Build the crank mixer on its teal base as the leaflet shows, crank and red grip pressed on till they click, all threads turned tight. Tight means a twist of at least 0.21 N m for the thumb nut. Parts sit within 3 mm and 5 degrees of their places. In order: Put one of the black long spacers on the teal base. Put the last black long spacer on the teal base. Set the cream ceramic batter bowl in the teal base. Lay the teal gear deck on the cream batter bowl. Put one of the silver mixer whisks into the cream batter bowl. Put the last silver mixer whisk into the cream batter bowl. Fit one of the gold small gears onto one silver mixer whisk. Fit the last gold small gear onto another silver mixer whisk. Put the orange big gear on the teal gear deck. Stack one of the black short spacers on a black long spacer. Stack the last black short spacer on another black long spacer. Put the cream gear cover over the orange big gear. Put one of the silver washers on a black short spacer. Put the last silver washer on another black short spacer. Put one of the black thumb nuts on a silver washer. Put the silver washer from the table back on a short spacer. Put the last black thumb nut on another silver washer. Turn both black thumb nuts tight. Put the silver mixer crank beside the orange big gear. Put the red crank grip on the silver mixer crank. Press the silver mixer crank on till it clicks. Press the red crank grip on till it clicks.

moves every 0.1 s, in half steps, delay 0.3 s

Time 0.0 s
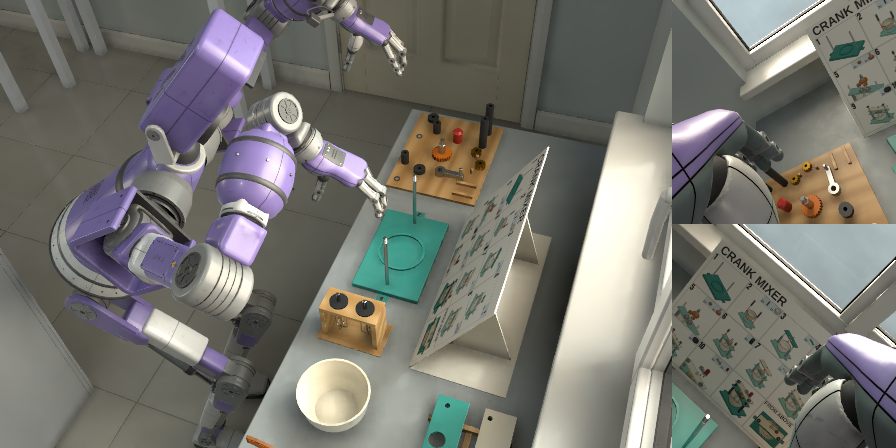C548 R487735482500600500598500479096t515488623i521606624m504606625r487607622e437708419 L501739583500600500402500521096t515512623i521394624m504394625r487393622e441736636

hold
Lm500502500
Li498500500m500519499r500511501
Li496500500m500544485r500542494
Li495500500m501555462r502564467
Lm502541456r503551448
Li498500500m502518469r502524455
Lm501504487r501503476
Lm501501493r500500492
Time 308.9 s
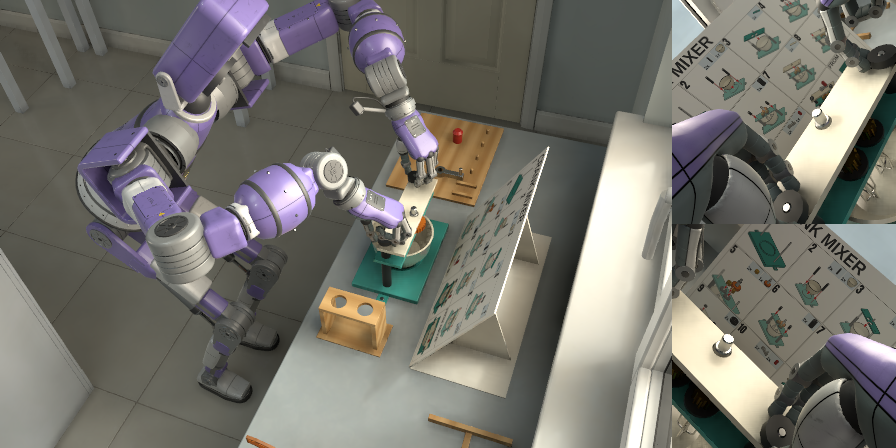C548 R503774492500600500599500485024t515526625i524564626m506566625r490540566e417724450 L520775534500600500439500580023t515474625i524435626m507436626r490459566e491728628

R501500498500528500500r500500497 L500498500500528500500t503475491r500500497
R502500501500540500500r500500497 L500498500500540500500i497515495m500511495
R502500501500544500500t504527491i497489497m499487495r500500497e527480524 L500498500500544500500t501474491m500512495r500500497
R501500498500544500500t506529489i497488496m499486494 L501498498500544500500t500472490i497517495
R499498497498544499500t509532487i497487495m499484493r500501497 L498498499500544500500t499469487i497519493m501513494r500499497
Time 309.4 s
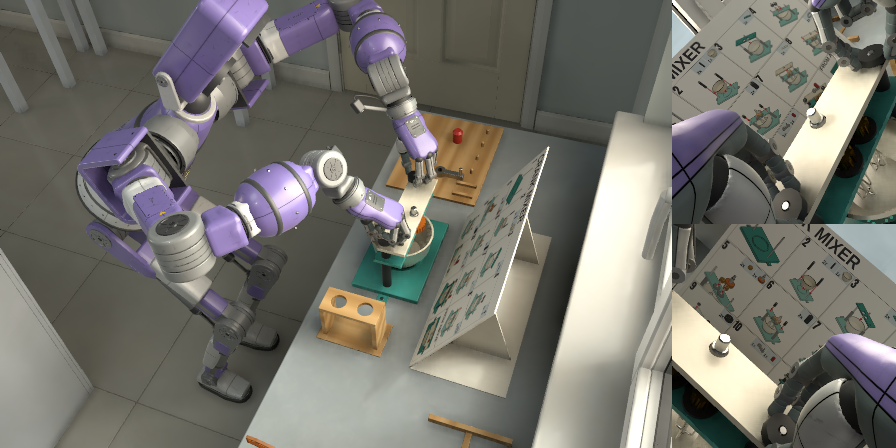C548 R502775492500600500597500477020t514529624i525563625m506565625r490541561e418724451 L520775535500600500447500585020t516471624i525436626m505436625r490459561e491729629

R500500496498544499500t512534486i497485495m500483493 L498498499500544500500t497467486i497520493m501513494
R500500496499544502500 L496500498500546500500t494468486i496521492
R499498497500534500500t515534486r500501499 L496498498500534500500t492468486r500499499
R499500497500518500500t516534485 L496498498500518500500t491468486
hold
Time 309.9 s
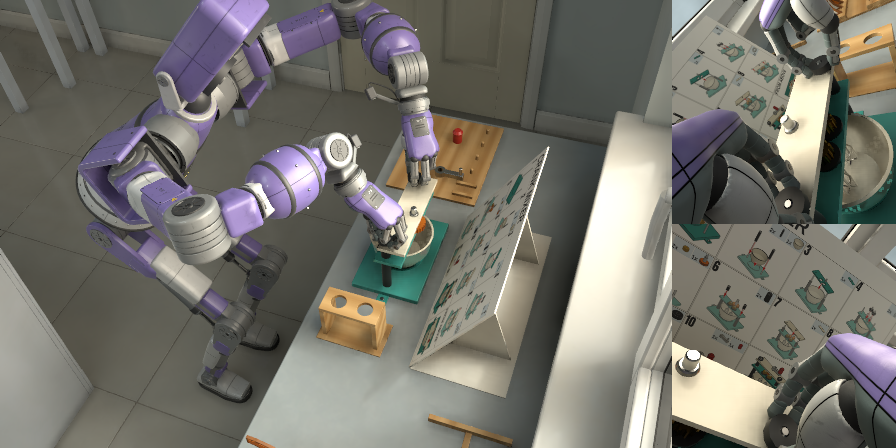C548 R503775492501600500581500442018t507530623i525562625m506564625r490541557e425720456 L521775535500600500483500599018t523470624i524435626m506438624r490459557e492734628

Rt519534485m498483492r500501499 Lt489468485r500499499
Rt518533486m498484492 Lt491469486i498519493
Rt510516496i498493498m499492497 Lt494485495i500509497m500506497
Rt499500500i499500500m501500500r500499501 Lt500501500i501500500m500501500r500501501
Rt500499500i500501500m501501500 Lt500501500i500499500m500499500
R498500499t500499500i500502500m501502500 Lt499501500i499498500m500498500
Rt501499500i500502500m500502500 Lt499501500i499498500m500498500
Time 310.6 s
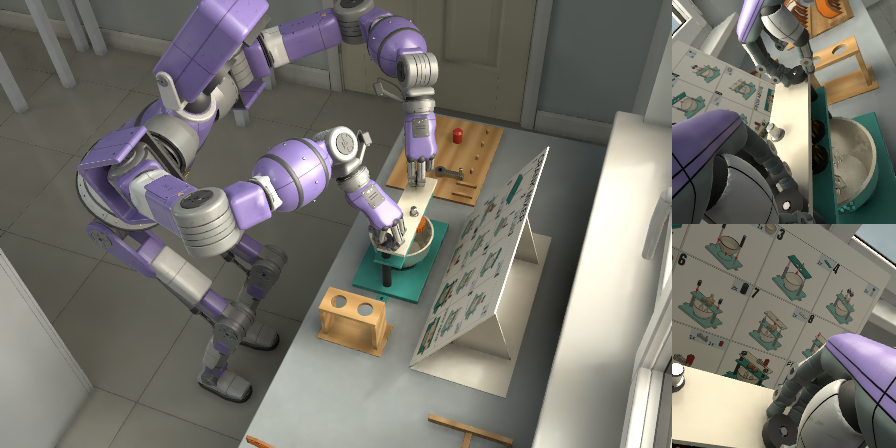C548 R503775492501600500572499431018t506530623i525562625m506565625r490543555e428719459 L520775535500600500498500600019t524470624i523435626m505438624r490457555e493736626

Rt501497500i500503500m500503500 Lt499503500i500497500m500497500
Rt504493500i499507500m500506500r500499504 Lt496507500i501495500m501493500r500501504
Rt506495500i499507500m499504500r500499505 Lt494505500m501493500r500501505
Rt507497501i499504500r500498506 Lt494503500m501496500r500502506
Rr500499506 Lt495500500r500501505
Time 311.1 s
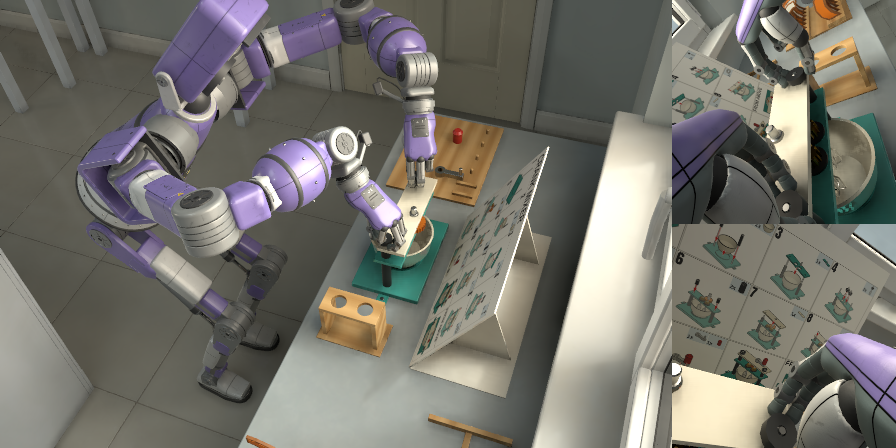C548 R502775492500600500571500430026t506526624i525566625m507568625r490542556e428719459 L520774534500600500498500600026t523474624i522432626m505434625r490458557e493736626

R500484500t503497500i500503500m500503500e498486506 L502486501t497503500i500497499m500497500r500501504e500486500
R498462499t502497500 L503460503t498500500i500500499m500500501r500500503
R479454483500496500500t501498500r500500501 L514454523500504500500t499500500
R448460457500490500500e439510453 L533470550500510500500m500501500
R428472438500486500500i499500500e415524437 L550498572500512500500
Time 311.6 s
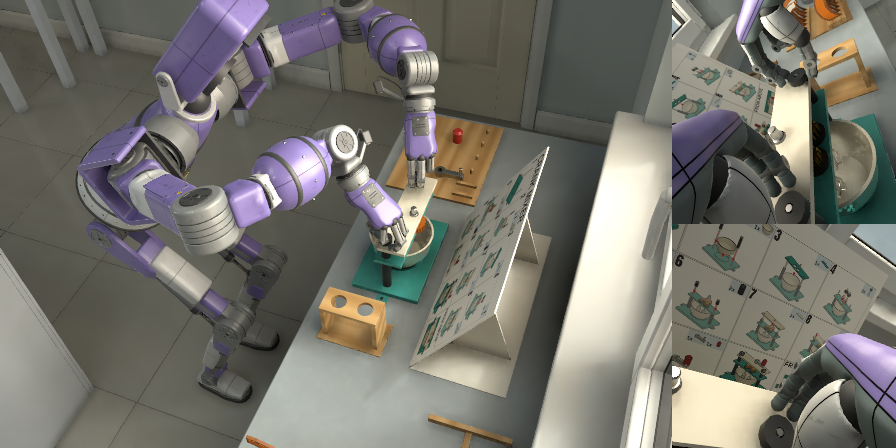C548 R502773492500600500571500430037t514521624i524573625m506573625r490540565e428718459 L520772535500600500498500600037t516479624i523427625m506427625r490460565e493735626

R422480431500486500500e405538435 L557522582500514500500
R422484431499486502500e402542443 L559538587502516501500
R420486431499486502500e396538453 L559544587502516501500
R420486431501484503500e394540463 L558546584500514500500
R418484430502484501500e392544473 L554554580500514500500
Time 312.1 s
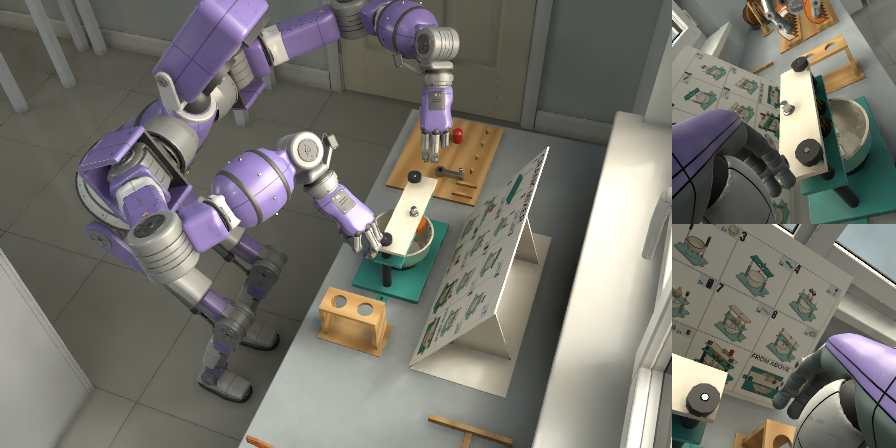C548 R487764479501600500578499437040t515519624i523574625m506574625r490540566e411721448 L531770551500600500508500600035t515478624i523428625m506428625r490460566e492735630

R420486431500486500500 L543570563502512501500
R418484430499486502500 L531590545503508499500
R420484432499484502500 L516586524501504498500e503532499
R418484430499484502500 L508572512e503524499
R420486432500486500500 L502540501
